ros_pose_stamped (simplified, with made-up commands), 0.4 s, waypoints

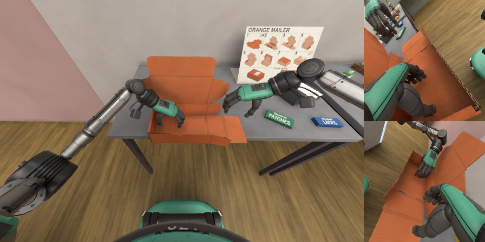R 472 -217 895, 4 11 -99, 22 97 12, 67, tips 15 5 125, 21 88 125, 4 88 125, -12 89 121, -27 89 109. L 475 54 808, 0 0 -100, 2 100 0, 68, tips 15 -5 124, 21 -88 125, 4 -88 125, -13 -88 122, -27 -88 109. Base. Head 0 43. Camera 151 0 1254, 61 0 -79, 0 -100 0
right_pose: {position: {x: 0.4720, y: -0.2170, z: 0.8953}, orientation: {x: 0.109, y: 0.992, z: 0.058, w: 0.012}}
right_gripper: {position: 0.0675}
right_thumb: {thumb_x: 0.0149, thumb_y: 0.0054, thumb_z: 0.1246}
right_index: {index_x: 0.0206, index_y: 0.0881, index_z: 0.1251}
right_middle: {middle_x: 0.0038, middle_y: 0.0878, middle_z: 0.1250}
right_ring: {ring_x: -0.0125, ring_y: 0.0886, ring_z: 0.1214}
right_little: {little_x: -0.0274, little_y: 0.0890, little_z: 0.1092}
left_pose: {position: {x: 0.4746, y: 0.0537, z: 0.8083}, orientation: {x: -0.008, y: -1.000, z: -0.001, w: 0.001}}
left_gripper: {position: 0.0676}
left_thumb: {thumb_x: 0.0145, thumb_y: -0.0054, thumb_z: 0.1240}
left_index: {index_x: 0.0214, index_y: -0.0876, index_z: 0.1255}
left_middle: {middle_x: 0.0039, middle_y: -0.0883, middle_z: 0.1250}
left_ring: {ring_x: -0.0126, ring_y: -0.0883, ring_z: 0.1216}
left_little: {little_x: -0.0265, little_y: -0.0876, little_z: 0.1091}
base: {forward: 0.0000, left: 0.0000, turn_left: 0.000}
head: {pan: 0.001, tilt: 0.751}

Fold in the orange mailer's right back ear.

right_pose: {position: {x: 0.4704, y: -0.2567, z: 0.8999}, orientation: {x: 0.131, y: 0.989, z: 0.068, w: 0.014}}
right_gripper: {position: 0.0673}
right_thumb: {thumb_x: 0.0155, thumb_y: 0.0052, thumb_z: 0.1245}
right_index: {index_x: 0.0206, index_y: 0.0883, index_z: 0.1251}
right_middle: {middle_x: 0.0038, middle_y: 0.0873, middle_z: 0.1252}
right_ring: {ring_x: -0.0125, ring_y: 0.0884, ring_z: 0.1214}
right_little: {little_x: -0.0271, little_y: 0.0913, little_z: 0.1083}
left_pose: {position: {x: 0.4747, y: 0.0547, z: 0.7853}, orientation: {x: -0.007, y: -1.000, z: -0.001, w: -0.001}}
left_gripper: {position: 0.0679}
left_thumb: {thumb_x: 0.0146, thumb_y: -0.0052, thumb_z: 0.1240}
left_index: {index_x: 0.0214, index_y: -0.0878, index_z: 0.1255}
left_middle: {middle_x: 0.0040, middle_y: -0.0885, middle_z: 0.1250}
left_ring: {ring_x: -0.0126, ring_y: -0.0885, ring_z: 0.1216}
left_little: {little_x: -0.0265, little_y: -0.0875, little_z: 0.1091}
base: {forward: 0.0000, left: -0.0001, turn_left: 0.000}
